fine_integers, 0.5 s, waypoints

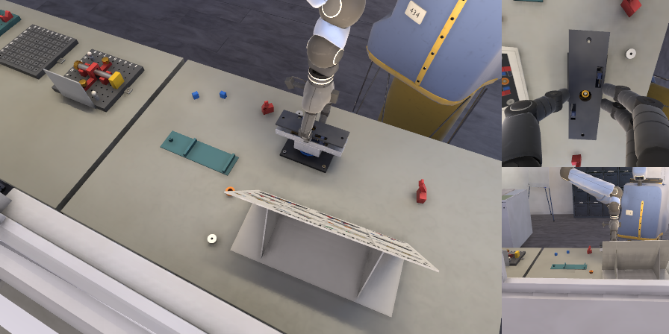R 609 -7 971, 1 0 -100, -92 -39 -1, 53, tips 0 -38 176, 15 37 178, -15 37 178. Base. Camera 1088 376 1746, -29 -44 -85, -77 63 -6
60930,-741,97141,-26155,17237,-171,5298,0,-3841,17629,1517,3703,17779,-1517,3711,17797,0,0,0

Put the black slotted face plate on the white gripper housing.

60837,-745,95285,-26150,17231,-181,3818,0,-2722,17395,1517,2759,17606,-1517,2792,17630,2,0,3
